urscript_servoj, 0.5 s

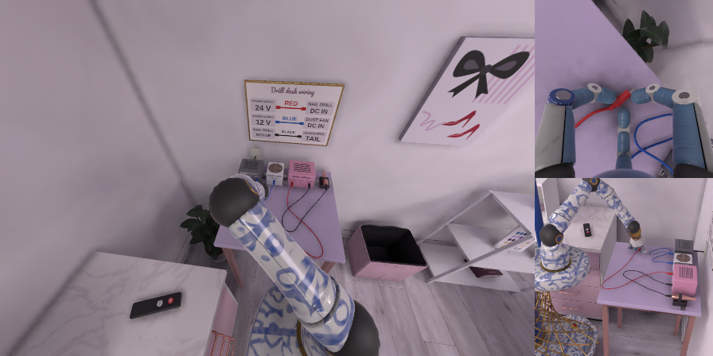R joints -60 52 -39 108 -84 -44 125, 491 331 10, 17 46 -87, 96 11 25, 24, tips 0 -20 132, 17 10 132, -17 10 132. Torso joints 517. Base. Head 4 46. Camera 21 156 743, 70 4 -72, 6 -100 0
servoj([-1.0402, 0.9020, -0.6892, 1.8927, -1.4644, -0.7693, 2.1733])
rq_move(213)
set_thumb([0.000, -0.020, 0.132])
set_index([0.017, 0.010, 0.132])
set_middle([-0.017, 0.010, 0.132])
set_torso([0.517])
set_base([0.000, 0.000, 0.0000])
set_head([0.0620, 0.7992])

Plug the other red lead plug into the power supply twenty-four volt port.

servoj([-1.0302, 0.9178, -0.6790, 1.8851, -1.4500, -0.7676, 2.1594])
set_base([0.000, 0.000, -0.0002])
